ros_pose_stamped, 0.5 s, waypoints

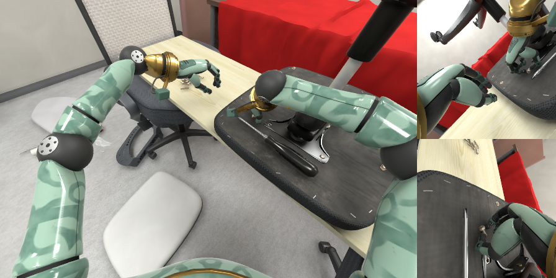R 507 -124 60, 2 -22 -98, 100 1 2, 5, tips 15 27 90, 15 52 91, 6 37 57. L 542 13 133, 18 -44 -88, -47 75 -47, 13, tips 14 -33 105, 17 -60 106, 4 -58 106. Camera 133 3 416, 63 2 -78, 4 -100 0
right_pose: {position: {x: 0.5071, y: -0.1244, z: 0.0599}, orientation: {x: 0.702, y: 0.704, z: -0.072, w: 0.083}}
right_gripper: {position: 0.0050}
right_thumb: {thumb_x: 0.0146, thumb_y: 0.0268, thumb_z: 0.0903}
right_index: {index_x: 0.0149, index_y: 0.0519, index_z: 0.0913}
right_middle: {middle_x: 0.0057, middle_y: 0.0368, middle_z: 0.0568}
left_pose: {position: {x: 0.5420, y: 0.0130, z: 0.1326}, orientation: {x: -0.259, y: 0.934, z: -0.244, w: 0.028}}
left_gripper: {position: 0.0134}
left_thumb: {thumb_x: 0.0138, thumb_y: -0.0331, thumb_z: 0.1048}
left_index: {index_x: 0.0174, index_y: -0.0603, index_z: 0.1057}
left_middle: {middle_x: 0.0037, middle_y: -0.0579, middle_z: 0.1056}

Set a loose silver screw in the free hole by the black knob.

right_pose: {position: {x: 0.5060, y: -0.1268, z: 0.0594}, orientation: {x: 0.694, y: 0.719, z: -0.013, w: 0.015}}
right_thumb: {thumb_x: 0.0147, thumb_y: 0.0259, thumb_z: 0.0905}
right_index: {index_x: 0.0146, index_y: 0.0519, index_z: 0.0913}
right_middle: {middle_x: 0.0052, middle_y: 0.0367, middle_z: 0.0621}
left_pose: {position: {x: 0.5420, y: 0.0127, z: 0.1326}, orientation: {x: -0.259, y: 0.934, z: -0.244, w: 0.028}}
left_gripper: {position: 0.0136}
left_thumb: {thumb_x: 0.0136, thumb_y: -0.0332, thumb_z: 0.1048}
left_index: {index_x: 0.0173, index_y: -0.0596, index_z: 0.1057}
left_middle: {middle_x: 0.0037, middle_y: -0.0583, middle_z: 0.1057}
